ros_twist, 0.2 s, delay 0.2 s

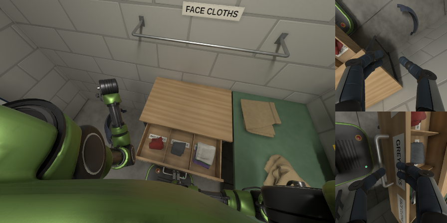R 127 -21 769, 57 12 -81, 82 -1 57, 23, tips 0 -21 146, 12 19 146, -12 19 146. L 469 460 1002, 11 13 -99, 63 76 17, 34, tips 0 26 146, 12 -25 147, -12 -25 147. Base. Head 14 60. Camera 97 17 1638, 48 12 -87, 24 -97 0

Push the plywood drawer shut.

right_twist: {linear: {x: -0.008, y: 0.002, z: -0.026}, angular: {x: 0.00, y: 0.00, z: 0.00}}
right_gripper: {position: 0.023}
right_thumb: {thumb_x: 0.000, thumb_y: 0.000, thumb_z: 0.000}
right_index: {index_x: 0.000, index_y: 0.000, index_z: 0.000}
right_middle: {middle_x: 0.000, middle_y: 0.000, middle_z: 0.000}
left_twist: {linear: {x: 0.000, y: 0.000, z: 0.000}, angular: {x: 0.00, y: 0.00, z: 0.00}}
left_gripper: {position: 0.034}
left_thumb: {thumb_x: 0.000, thumb_y: 0.000, thumb_z: 0.000}
left_index: {index_x: 0.000, index_y: 0.000, index_z: 0.000}
left_middle: {middle_x: 0.000, middle_y: 0.000, middle_z: 0.000}
cmd_vel: {linear: {x: 0.000, y: 0.000}, angular: {z: 0.00}}
head: {pan: 0.00, tilt: 0.00}
